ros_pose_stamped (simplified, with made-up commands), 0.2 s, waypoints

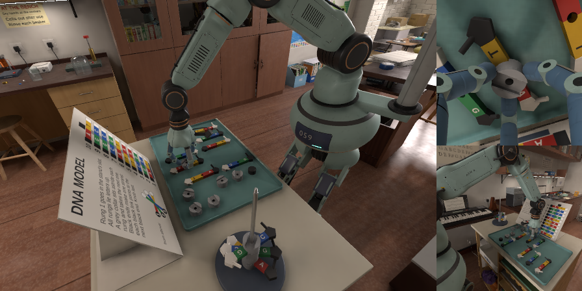R 484 -227 33, 0 0 -100, 95 31 0, 31, tips 0 -23 147, 21 12 147, -21 12 146. Base. Camera 754 290 520, -51 -62 -60, -75 66 -5
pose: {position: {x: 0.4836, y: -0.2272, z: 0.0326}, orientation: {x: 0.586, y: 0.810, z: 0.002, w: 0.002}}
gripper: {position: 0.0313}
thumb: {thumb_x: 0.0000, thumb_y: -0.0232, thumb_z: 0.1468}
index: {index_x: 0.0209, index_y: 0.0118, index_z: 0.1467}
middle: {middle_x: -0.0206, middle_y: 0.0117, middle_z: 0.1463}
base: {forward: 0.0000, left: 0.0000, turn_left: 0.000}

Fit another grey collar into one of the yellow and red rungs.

pose: {position: {x: 0.4832, y: -0.2267, z: 0.0318}, orientation: {x: 0.587, y: 0.810, z: 0.002, w: 0.002}}
gripper: {position: 0.0163}
thumb: {thumb_x: 0.0000, thumb_y: -0.0194, thumb_z: 0.1454}
index: {index_x: 0.0153, index_y: 0.0083, index_z: 0.1442}
middle: {middle_x: -0.0154, middle_y: 0.0090, middle_z: 0.1441}
